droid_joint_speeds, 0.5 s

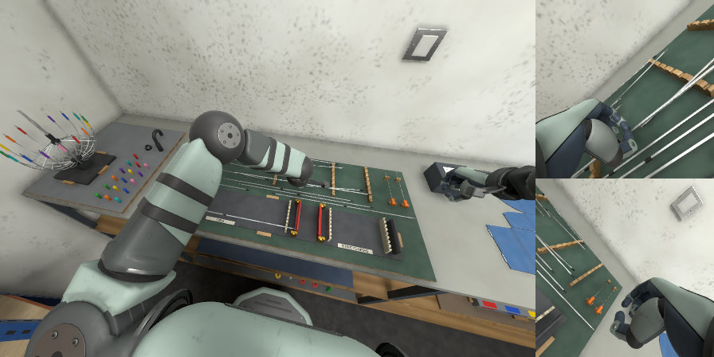R joints 171 55 5 109 38 -9 -50, 489 -400 219, 1 1 -100, 100 0 1, 3, tips 15 28 90, 15 51 92, 5 37 62, -9 34 56. L joints 114 -9 42 85 42 12 15, 570 -28 51, 3 -13 -99, -99 -12 -1, 0, tips 14 -33 90, 16 -44 92, 5 -36 59, -8 -34 52. Torso joints 659. Base. Head 12 52. Camera 128 13 626, 60 13 -79, 21 -98 0

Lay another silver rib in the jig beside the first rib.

[-0.01, -0.01, 0.01, 0.00, 0.00, 0.00, 0.00, 0.96, 0.000, 0.000, 0.000, 0.000, 0.000, 0.000, 0.000, 0.000, 0.000, 0.000, 0.000, 0.000, 0.34, 0.21, 0.03, 0.43, -0.13, 0.20, -0.12, 1.00, 0.000, 0.000, 0.000, 0.000, 0.000, 0.000, 0.000, 0.000, 0.000, 0.000, 0.000, 0.000, 0.000, 0.000, 0.000, 0.000, 0.00, 0.00]
